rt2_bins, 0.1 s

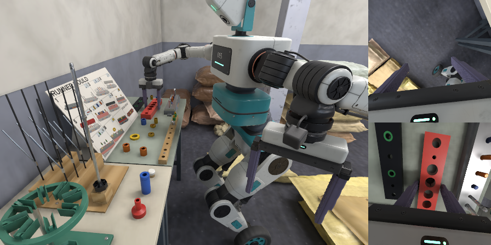R 422 -318 23, 0 0 -100, -95 33 0, 68. L 180 520 116, 0 0 -100, 71 -71 0, 128. Base. Camera 450 772 450, -18 -88 -44, -98 19 1

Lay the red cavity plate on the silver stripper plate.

0 128 128 128 128 128 128 120 128 128 128 128 128 128 0 128 128 128
